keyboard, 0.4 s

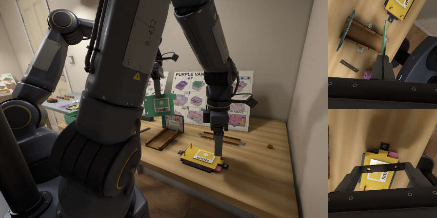R 154 285 437, 1 100 0, -25 0 -97, 89. L -35 155 624, 4 95 -30, -17 -29 -94, 1. Base. Camera 369, -2 33 94, 100 7 0

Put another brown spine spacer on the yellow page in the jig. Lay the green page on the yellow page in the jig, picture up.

R> a68 r5 w46 e15 x7 L> d27 r8 w56 k15 q21 j1 x1
